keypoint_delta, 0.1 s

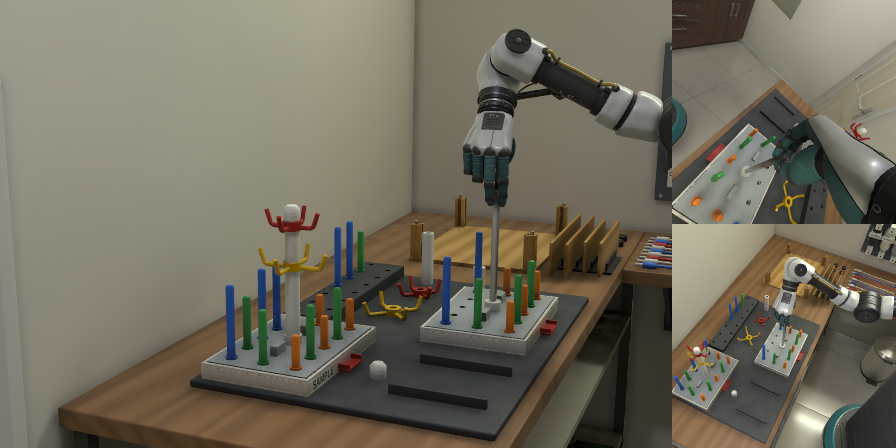R 262 310 1579, 0 100 0, -29 0 -96, 3, tips 14 38 124, 24 55 125, 6 57 125, -10 40 61, -21 40 55. Base. Camera 541, 0 22 98, 100 0 0

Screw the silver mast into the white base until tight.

R501500500504500493497500506t502513496i499493497m500494497r500500497l500500498 B500500500
